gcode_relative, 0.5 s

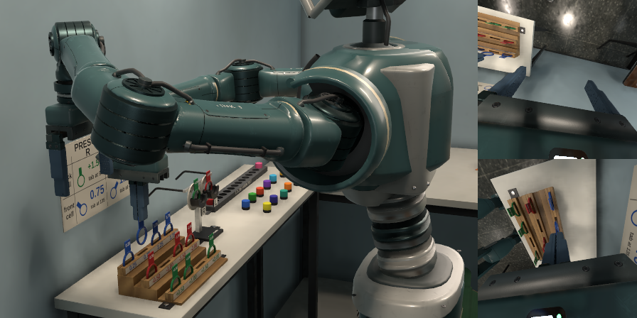R 470 42 139, 0 1 -100, 100 0 0, 1. L 411 296 294, 0 0 -100, 0 100 0, 110. Base. Camera -221 1181 614, 37 -89 -27, -92 -38 -2

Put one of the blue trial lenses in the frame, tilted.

T1 G91 G1 X-5.9 Y-43.7 Z75.5 A-10.5 B0.1 C0.0 S0.0
